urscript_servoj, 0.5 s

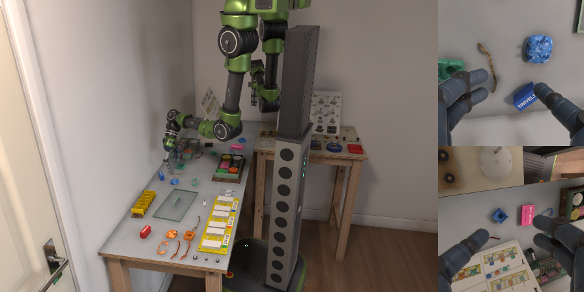R joints 56 -6 126 -6 -101 -164, 254 -473 251, -9 33 -94, -24 91 35, 48, tips 0 -33 145, 12 32 146, -12 32 147. L joints -16 2 88 -37 -100 -77, 461 173 91, 0 -3 -100, 0 100 -3, 50, tips 0 34 146, 12 -33 146, -12 -33 147. Torso joints 832. Base. Camera -421 1431 893, 40 -81 -42, -90 -43 -1
servoj([0.9851, -0.1030, 2.1976, -0.1075, -1.7630, -2.8543]) # right
rq_move(158) # right
set_thumb([0.000, -0.033, 0.145]) # right
set_index([0.012, 0.032, 0.146]) # right
set_middle([-0.012, 0.032, 0.147]) # right
servoj([-0.2824, 0.0385, 1.5439, -0.6456, -1.7525, -1.3504]) # left
rq_move(154) # left
set_thumb([0.000, 0.034, 0.146]) # left
set_index([0.012, -0.033, 0.146]) # left
set_middle([-0.012, -0.033, 0.147]) # left
set_torso([0.832])
set_base([0.000, 0.000, 0.0000])

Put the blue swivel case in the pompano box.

servoj([0.9843, -0.1024, 2.1969, -0.1085, -1.7632, -2.8540]) # right
rq_move(157) # right
servoj([-0.1809, 0.0449, 1.5284, -0.6405, -1.2697, -1.9582]) # left
set_base([0.000, 0.000, -0.0002])
